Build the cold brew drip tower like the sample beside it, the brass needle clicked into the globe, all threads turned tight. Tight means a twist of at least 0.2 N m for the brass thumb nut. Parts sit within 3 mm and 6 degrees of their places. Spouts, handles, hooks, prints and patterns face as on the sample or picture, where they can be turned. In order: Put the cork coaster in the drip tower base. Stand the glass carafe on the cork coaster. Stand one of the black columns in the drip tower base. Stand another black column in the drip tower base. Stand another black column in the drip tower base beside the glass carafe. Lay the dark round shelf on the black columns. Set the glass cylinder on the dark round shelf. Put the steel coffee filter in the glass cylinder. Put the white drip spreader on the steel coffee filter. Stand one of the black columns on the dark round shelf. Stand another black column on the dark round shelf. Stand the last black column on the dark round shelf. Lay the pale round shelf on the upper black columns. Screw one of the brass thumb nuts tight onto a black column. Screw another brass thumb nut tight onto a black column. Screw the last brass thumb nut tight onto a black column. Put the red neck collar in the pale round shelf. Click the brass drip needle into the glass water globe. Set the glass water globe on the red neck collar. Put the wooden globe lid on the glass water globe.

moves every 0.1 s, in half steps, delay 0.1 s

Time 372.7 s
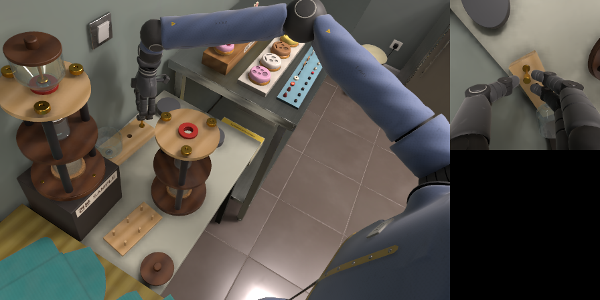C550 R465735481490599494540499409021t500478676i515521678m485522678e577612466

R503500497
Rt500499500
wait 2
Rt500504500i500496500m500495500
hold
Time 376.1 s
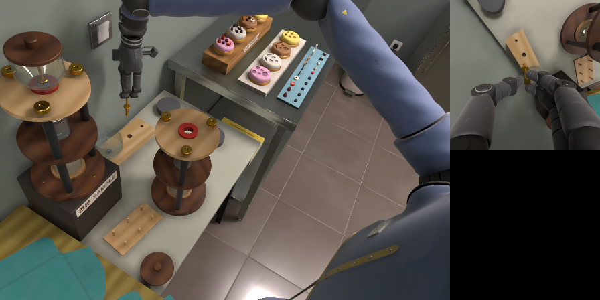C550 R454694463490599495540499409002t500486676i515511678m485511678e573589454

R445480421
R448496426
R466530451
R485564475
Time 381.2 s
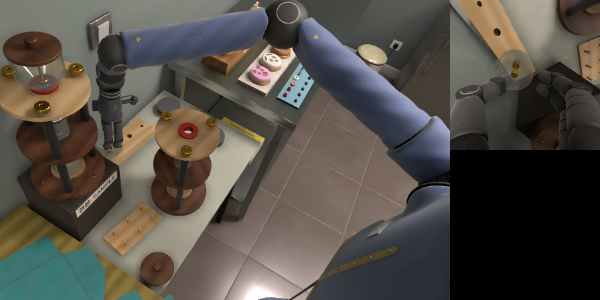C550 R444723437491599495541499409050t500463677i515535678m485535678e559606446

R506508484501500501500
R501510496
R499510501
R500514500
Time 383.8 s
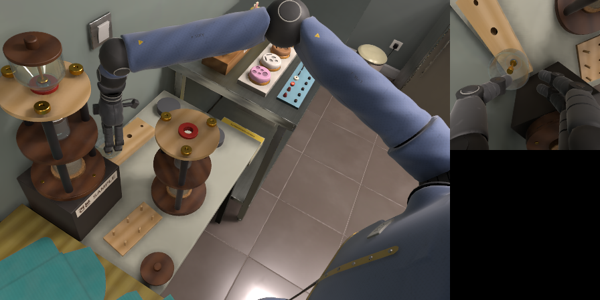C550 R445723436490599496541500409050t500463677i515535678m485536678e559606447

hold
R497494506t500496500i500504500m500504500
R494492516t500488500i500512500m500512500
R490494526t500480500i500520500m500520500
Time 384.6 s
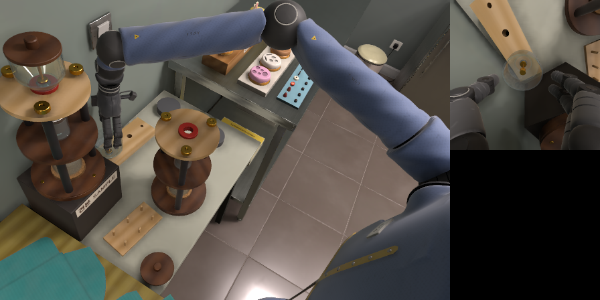C550 R442723444490599496540500408107t500435677i515564679m485564678e558607446

Rt500498500
hold
hold
R501510499
R501524499
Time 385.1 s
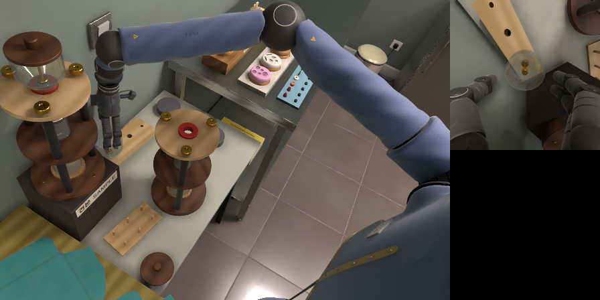C550 R441723444490599496540500408109t500433677i515565679m485565678e558608446

R501534499501500499500
R500536497
R501532496e488524492
R503524497
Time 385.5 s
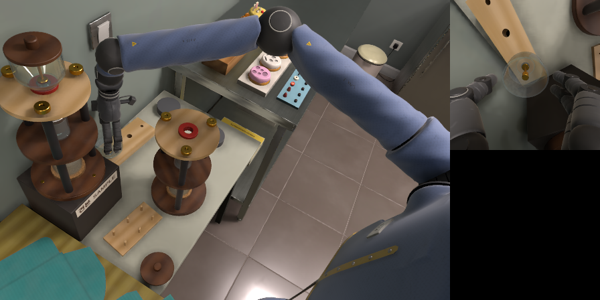C550 R441730445491599496540500409109t500433677i515565679m485565678e556612445

R503510497
hold
hold
hold
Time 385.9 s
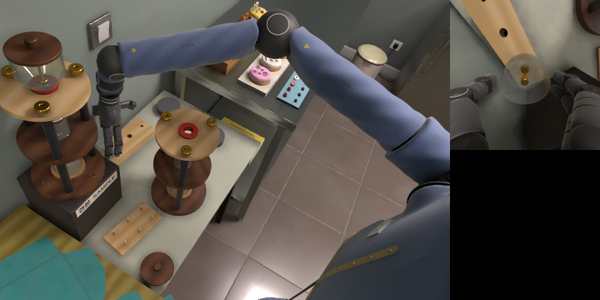C550 R442734444490599496540501409109t500433677i515565679m485565678e556614445

Rt500506500i500496500m500495500
R500498497
Rm500495500
Ri500496500m500495500
Rm500495500
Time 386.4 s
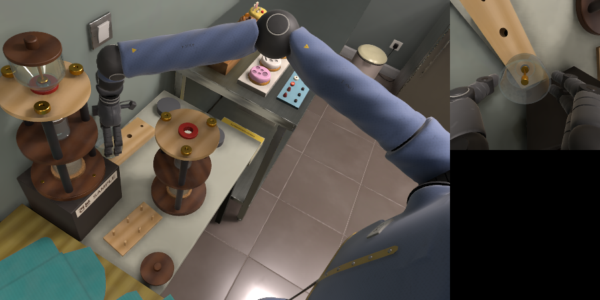C550 R441734444490599496540501409100t500439677i515561679m485560678e556614445

Rt500502500i500496500m500495500
Rt500503500i500496500m500495500
Rt500503500i500496500m500495500
Rt500499500i500496500m500501500
Ri500496500m500501500
Ri500496500
Rt500504500i500498500m500497500
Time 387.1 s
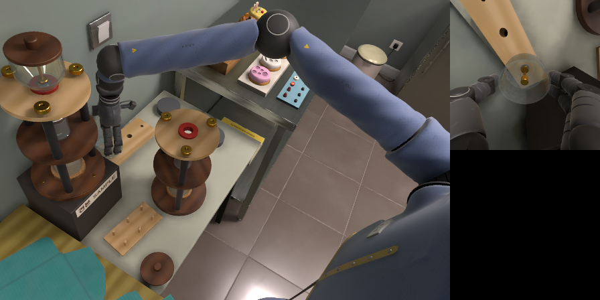C550 R441734444490599496540501409092t500440677i515554678m485555678e556614445

Rt500511500i500494500m500492500
Rt500516499i500490499m500488499
Rt500516499i500488499m500488499
Rt500517499i500487499m500487499
Ri500487499
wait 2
R500478497
R500460497
R501446499
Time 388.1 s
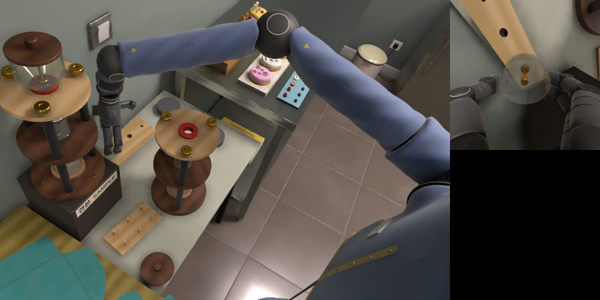C550 R441732444490599496540501409089t500442677i515553678m485554678e556611445

R503440497
R503432494
R505426491
R516418485500498500500
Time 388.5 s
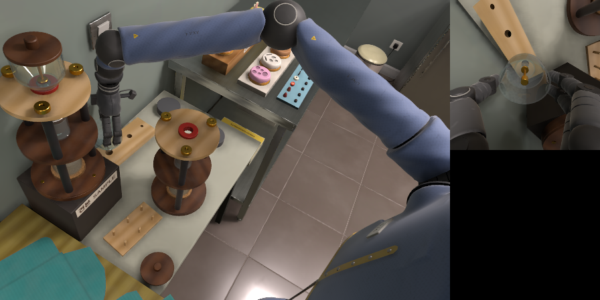C550 R442718444490599496540501408089t500442677i515553678m485554678e559603445

R526408477e521442500
R534402474e523438499
R535400473e527442500
R537402471e527444500
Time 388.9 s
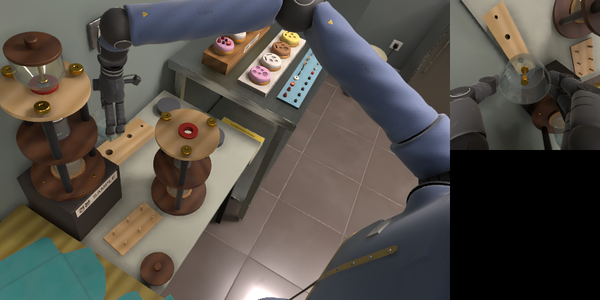C550 R448699440490599497541501409089t500442677i515553678m485554678e567588447

R537402471499498499500e528446499
R538402470e530446497
R541404472500498497500e531446496
R544402472e532446494
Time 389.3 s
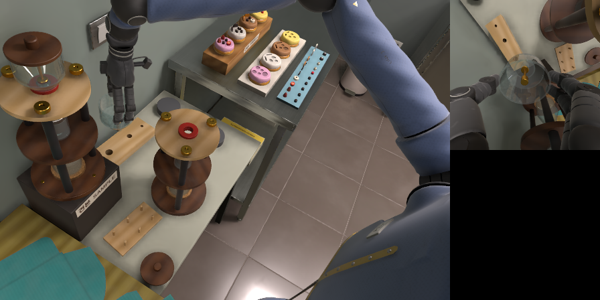C550 R455680434490599496542501409089t500442677i515553678m485554678e574578448

R545404471499498499500e536444492
R549408469499496499500e543428482
R557412470500496497500e547428483
R566420468500496497500e554444497
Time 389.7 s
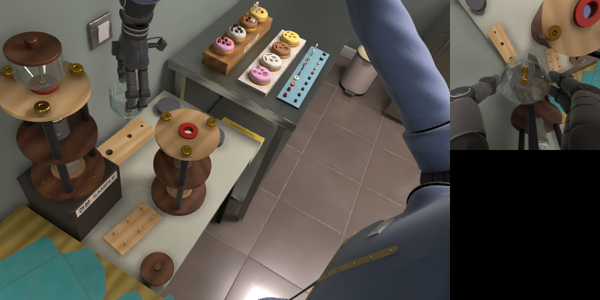C550 R465660429490599496543501410089t500442677i515553678m485554678e584563447

R575432471499496499500e562460512
R584444473499496499500e569464516
R592454475e578450506
R598464472499496499500e581454509
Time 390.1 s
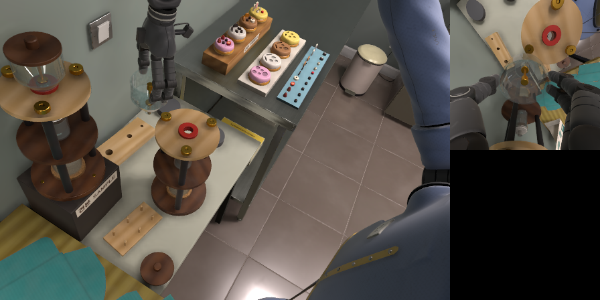C550 R485644422490599496546501411089t500442677i515553678m485554678e605547448

R598474472e576474523
R585500477e560498532
R564524485500498497500
R535536491
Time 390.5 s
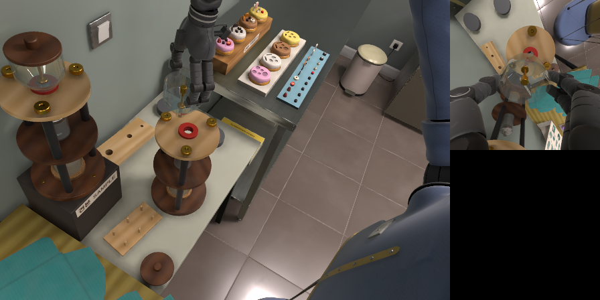C550 R503641417490599496548501412089t500442677i515553678m485554678e618544452

R511532494
R500516494499500499500
hold
hold
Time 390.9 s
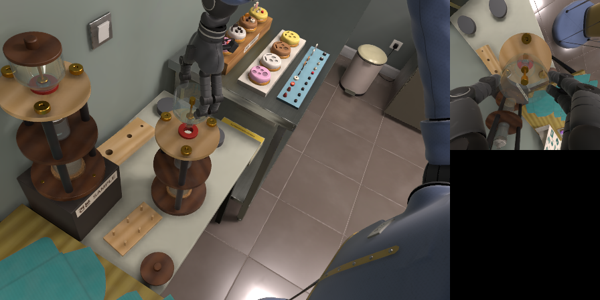C550 R507648417491599496548501412089t500442677i515553678m485554678e619547456

R503496497
hold
hold
hold
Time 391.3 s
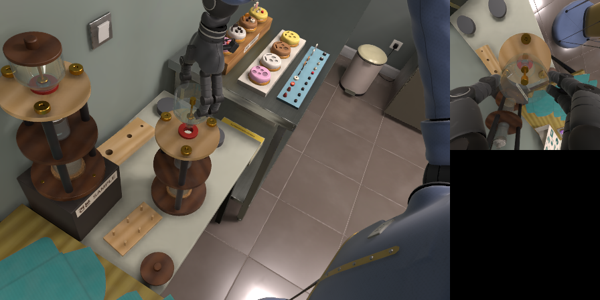C550 R507648417491599495548500412089t500442677i515553678m485554678e619547456

R500496494
hold
hold
R500496497
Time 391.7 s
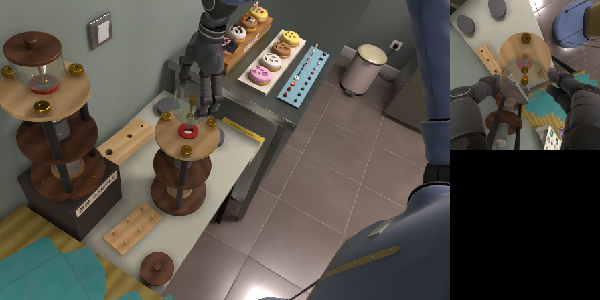C550 R507648417491599495548500412089t500442677i515553678m485554678e619547456

hold
R500502497
R503510497
R503516497499500501500
R501514499
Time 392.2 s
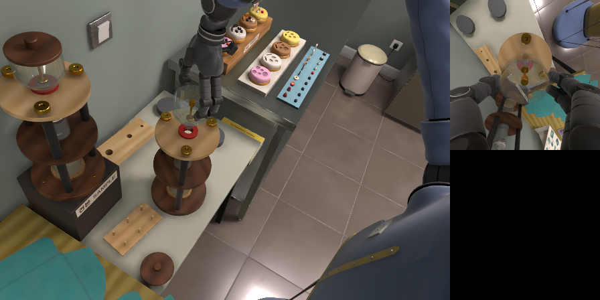C550 R507651417491599495548500412089t500442677i515553678m485554678e619549458

R501512499
R500512497
R500512494
R501512496e494506503
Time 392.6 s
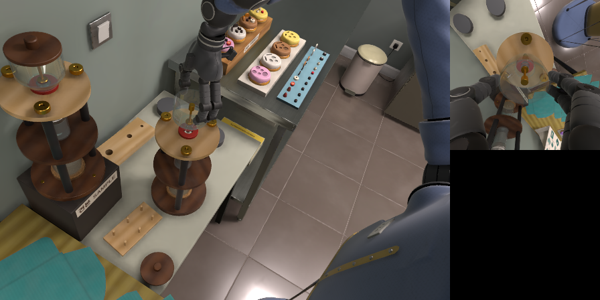C550 R507655417490599495548500412089t500442677i515553678m485554678e618551459

R500508497
hold
hold
R501496496
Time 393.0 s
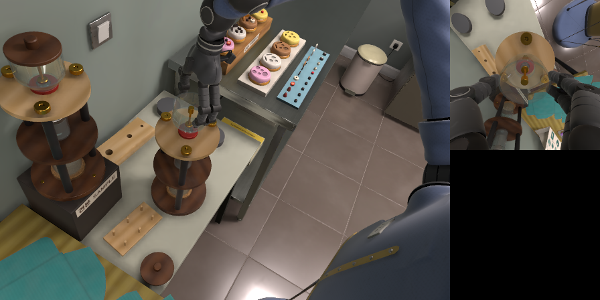C550 R507656417490599495548500412089t500442677i515553678m485554678e618551459

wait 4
R503494497
hold
hold
hold
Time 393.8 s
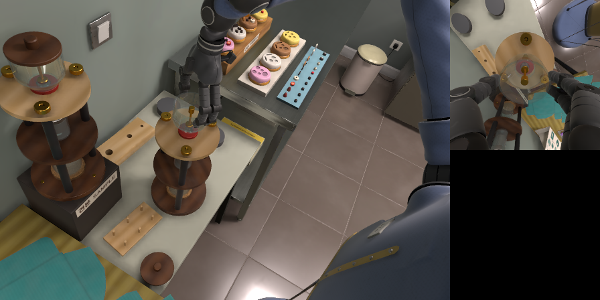C550 R508656417490599495548500412089t500442677i515553678m485554678e618551460

R498504496
R498512496
R501514496
R501512496
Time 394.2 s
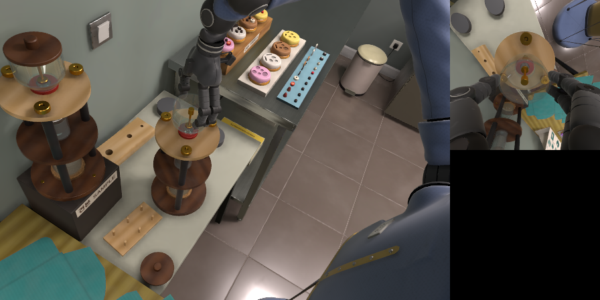C550 R507658417490599495548500412089t500442677i515553678m485554678e617552460

hold
R500498497
hold
hold
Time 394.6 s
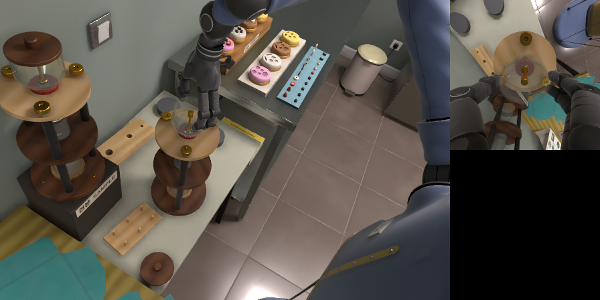C550 R507660417490599495548500412090t500442677i515553678m485554678e617553461

R501496496t500508500i500493500m500493500
Rt500499500i500499500m500499500
Rt500499500i500502500m500502500
Rt500498500i500503500m500503500
R500496497t500497500i500504500m500504500
Rt500495500i500507500m500506500
Rt500497500
